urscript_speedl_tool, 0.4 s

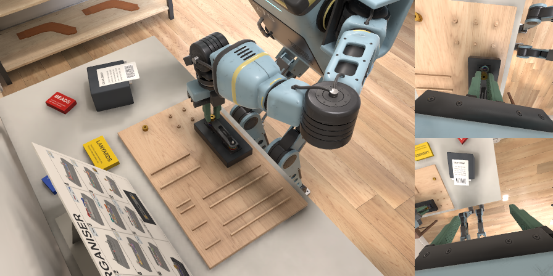R -234 521 1019, 0 100 0, -55 0 84, 110. L -10 786 714, 0 100 0, 91 0 42, 15. Base. Camera 860, -2 78 63, 100 3 0

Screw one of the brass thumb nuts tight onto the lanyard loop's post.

speedl(in_tool([0.000, 0.000, 0.000, 0.00, 0.00, 0.00]), a=5) # right
rq_move(0) # right
speedl(in_tool([0.000, 0.000, 0.000, 0.00, 0.00, 1.23]), a=5) # left
rq_move(255) # left
set_base([0.000, 0.000, 0.000])
